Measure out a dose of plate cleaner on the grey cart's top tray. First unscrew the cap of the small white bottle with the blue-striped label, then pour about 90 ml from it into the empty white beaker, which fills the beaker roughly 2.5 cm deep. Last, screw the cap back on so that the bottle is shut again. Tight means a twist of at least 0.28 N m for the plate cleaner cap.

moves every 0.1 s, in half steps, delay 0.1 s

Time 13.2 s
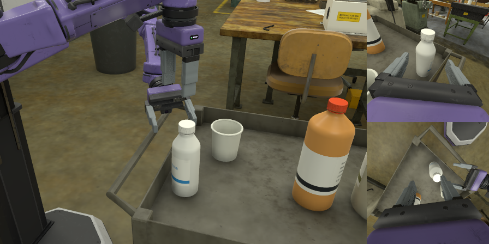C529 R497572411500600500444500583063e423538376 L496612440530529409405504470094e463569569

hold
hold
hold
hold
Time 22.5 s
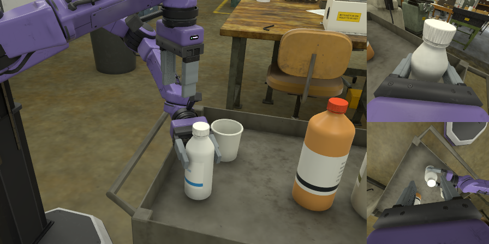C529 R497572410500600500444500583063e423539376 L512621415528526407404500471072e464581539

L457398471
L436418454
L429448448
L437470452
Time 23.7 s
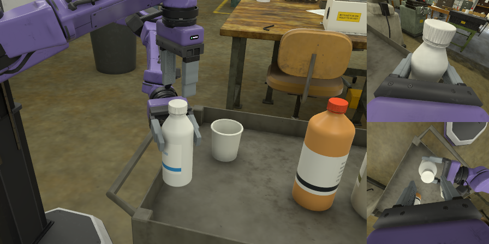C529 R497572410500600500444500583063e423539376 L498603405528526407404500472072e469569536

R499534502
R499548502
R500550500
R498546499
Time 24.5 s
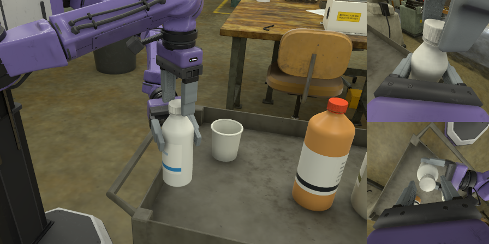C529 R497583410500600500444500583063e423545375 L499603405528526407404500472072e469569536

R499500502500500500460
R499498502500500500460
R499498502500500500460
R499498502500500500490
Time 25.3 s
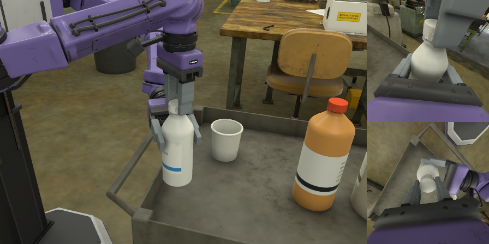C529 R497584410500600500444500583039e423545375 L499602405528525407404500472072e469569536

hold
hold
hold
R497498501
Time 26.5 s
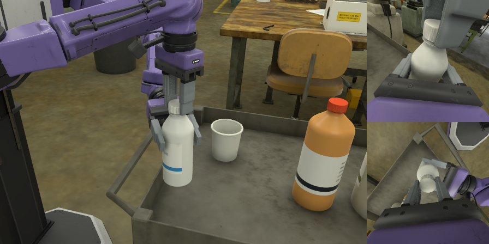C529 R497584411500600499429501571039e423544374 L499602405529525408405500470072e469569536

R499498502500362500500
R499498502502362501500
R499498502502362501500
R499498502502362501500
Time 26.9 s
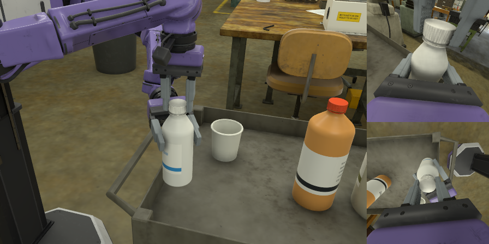C529 R497584411501600499400501505039e422540374 L499603405528526407404500471072e469568536

R497498501502362501500
R497498501502362501500
R497498501502362501500e498488499
R499498502502362501500
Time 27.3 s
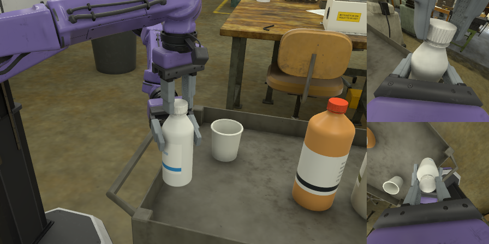C529 R497584411500600500425500434039e421536374 L499603405527526407404499471072e469568536

R499498502502362501500
R499498502502362501500
R498498503502364501500
R498498503502362501500
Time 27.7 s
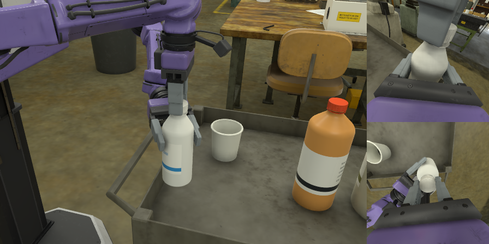C529 R497583410500600500491500400039e421534374 L499603405527526407404499471072e469568536

R498498503501362503500
R499498502501362503500
R497498501501362503500
R497498501502362501500
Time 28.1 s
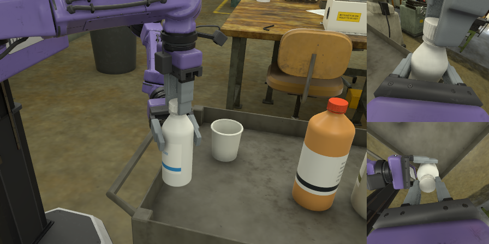C529 R497583411500600500562500422039e421531374 L498603405527525407404499471072e469569536

R497498501502362501500e500488504
R496498502499362502500
R498498503499362502500
R498498503499362502500
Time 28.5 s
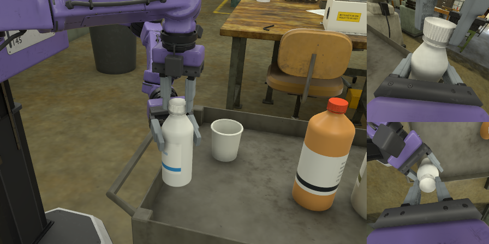C529 R497583410500600500599500487039e421529375 L498603405527525407404499471072e469569536

R499498502499366502500 L500498500503500499500
R499498502501382503500
R499498502499406502500
R499494502500440500500
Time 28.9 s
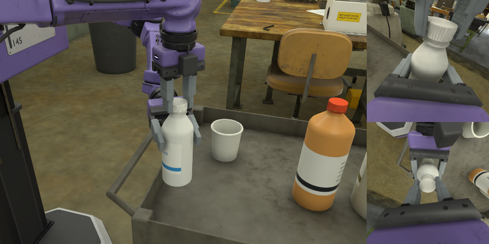C529 R497583410500600500578500562039e421526376 L498603405527525407404499472072e469569536

R499490502500468500500
hold
hold
hold
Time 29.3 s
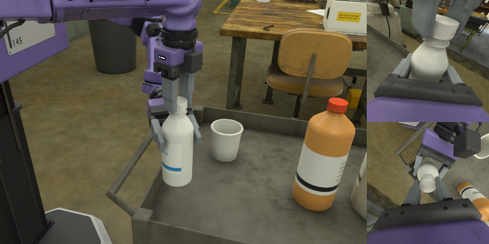C529 R497582411500600500564500577039e420525376 L498602405527526407404500472072e469568536

hold
R499484502
R499470502e499492502
R499460502e498486503
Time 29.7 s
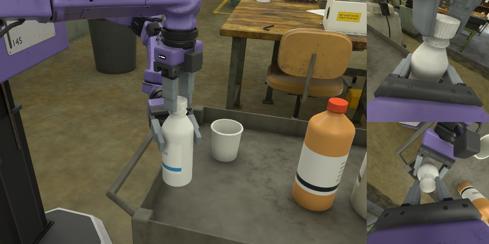C529 R497581410499600500564501577039e420524376 L499602405527526407404500471072e469568536

R499460502e498488503
R497472501 L495496501498500508500
L491496504496498516500
L490494510492496526500
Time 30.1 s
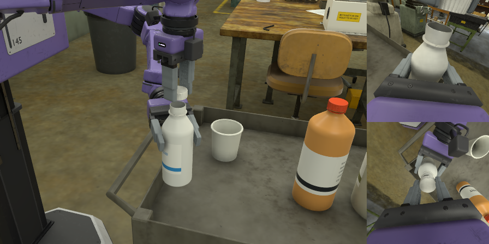C529 R497576411500600500564500577039e420523377 L498603405527526407404499472072e469568536

L493494521490494533500
L499492534488492537500
L505490547486488540500
L515492559488484541500
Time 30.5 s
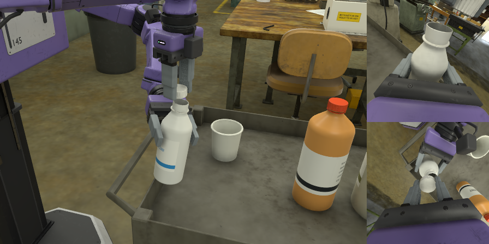C529 R497575411500600500564500577039e420523377 L497602407525526407407482469072e469569539

L521492568488482541500
L526494575488482541500e494496566
L530494580488482541500e493494565
L536494583489480540500
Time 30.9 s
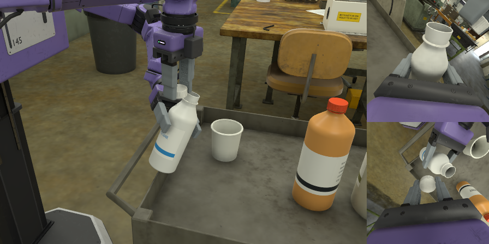C529 R497575411500600500564500577039e420523377 L500601417528526408417459463072e468570549

L537496584490480541500
L540502583490480542500
L540508583488482541500
L539516577488482541500
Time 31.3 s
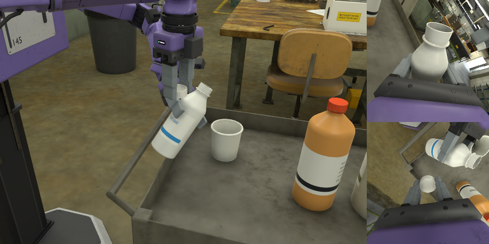C529 R497575411500600500564500577039e420523377 L506601431532528409433439458072e467568560

L536526574488484541500
L532532565486486540500
L526536554487488539500
L521532540488490532500
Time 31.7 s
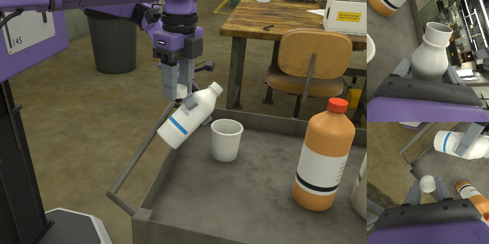C529 R497575411500600500564500577039e420523377 L512604443533529410453423458072e464567568

L513524526491494525500
L507514516493496517500
hold
hold
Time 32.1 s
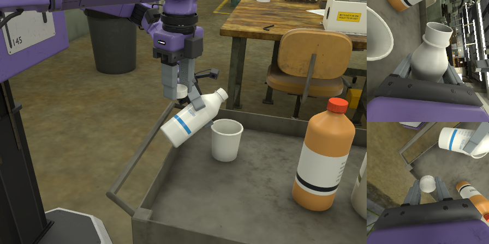C529 R497575411500600500564501577039e420523377 L515609448533529410467414460072e463567570

hold
hold
L499508502495500509500
L500518504493500517500
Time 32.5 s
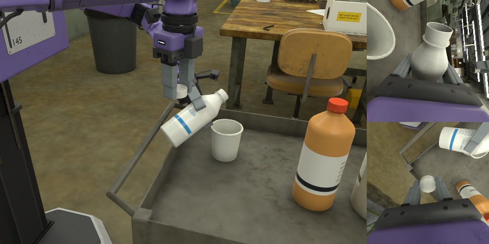C529 R497575411500600500564501577039e420523377 L515610448533529410468414461072e463567570

L498526503489500524500
L498528503487500527500
L495526501487500527500
L496522500486498524500
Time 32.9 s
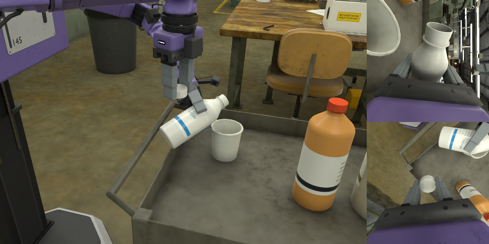C529 R497575411500600500564501577039e420523377 L515613449530527409478409465072e463567569

L496516500487498523500
L496512500489500519500
L498506499492500514500
L500502500
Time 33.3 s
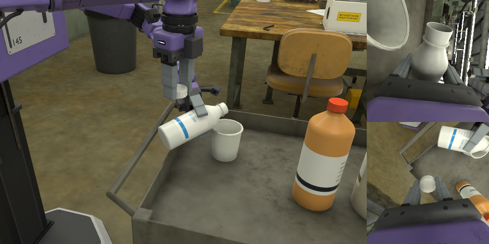C529 R497575411500600500564501577039e420523377 L514617449526524407491404473072e464569567

hold
hold
hold
hold
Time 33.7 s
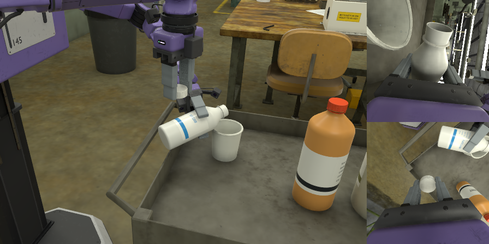C529 R497575411500600500564501577039e420523377 L514617449526524406493404473072e464569567

hold
L497496501
L497496501499500502500
hold
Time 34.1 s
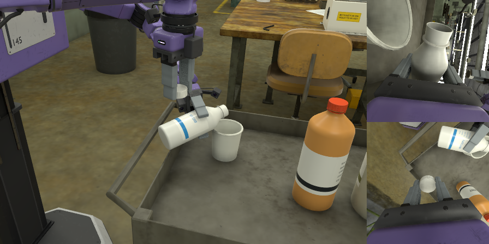C529 R497575411500600500564501577039e420523377 L514617449526524406493404473072e464569567

hold
hold
hold
hold
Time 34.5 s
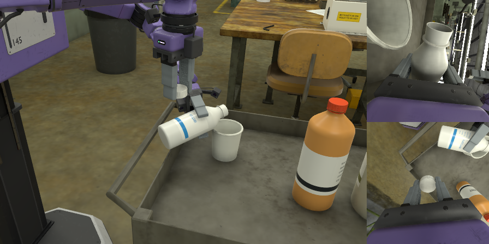C529 R497575411500600500564501577039e420523377 L514617449526524406493404473072e464568567

L498500499497500505500
L498500499494500510500
hold
hold
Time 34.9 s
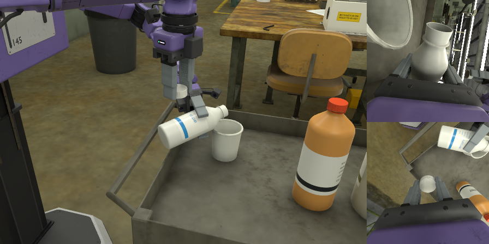C529 R497575411500600500564501577039e420523377 L514617448525523406495403475072e464568567

hold
hold
hold
hold
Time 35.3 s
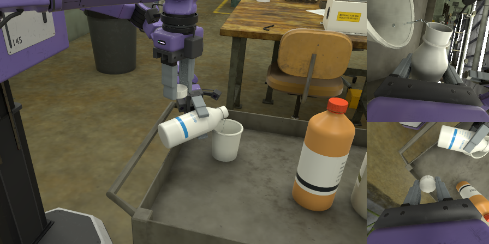C529 R497575411500600500564501577039e420523377 L514617448525523406497403476072e464568567

L497500501497500505500
L497500501495500509500
L499500502495500509500
hold
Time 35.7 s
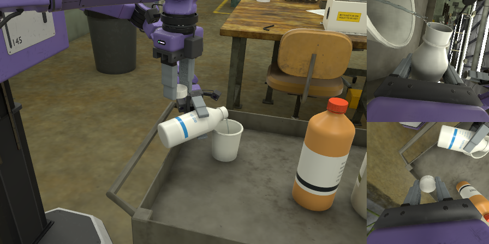C529 R497575411500600500564501577039e420523377 L514618449524522406500403477072e464568566

hold
L498498499
hold
hold
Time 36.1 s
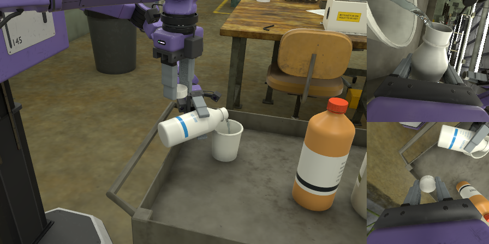C529 R497575411500600500564501577039e420523377 L514618449524522405501403478072e464568566

hold
L499498502498500503500
L499498502497500505500
hold
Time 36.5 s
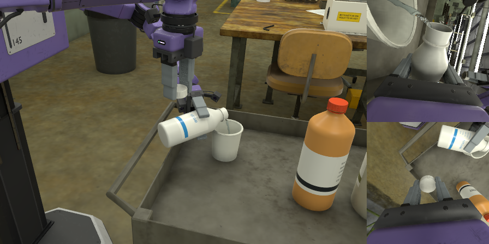C529 R497575411500600500564501577039e420523377 L514618448524522405501402478072e464568566

hold
hold
hold
hold
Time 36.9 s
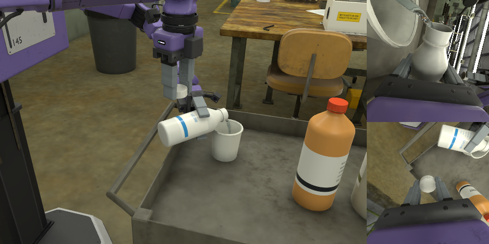C529 R497575411500600500564501577039e420523377 L514618449524521405503402479072e464568566

L498498499498500503500
hold
L500498500498500503500
hold
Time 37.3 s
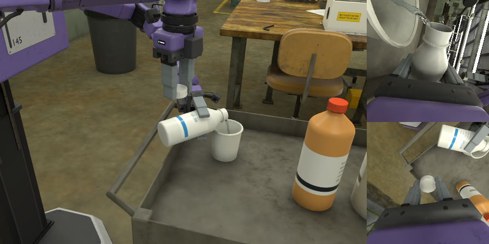C529 R497575411500600500564501577039e420523377 L514618448523521405504402479072e465568566

hold
hold
hold
hold
